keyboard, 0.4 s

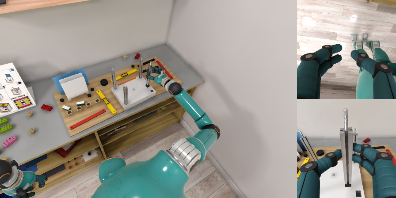R 70 734 782, -56 24 80, 82 1 57, 13, tips 0 -14 144, 12 16 146, -12 16 145. L -376 751 115, 1 100 0, 81 -1 58, 16, tips 0 17 145, 12 -16 147, -12 -17 146. Base. Camera 1001, 6 79 61, 100 -8 0

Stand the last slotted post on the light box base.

R> d32 f43 w11 x13
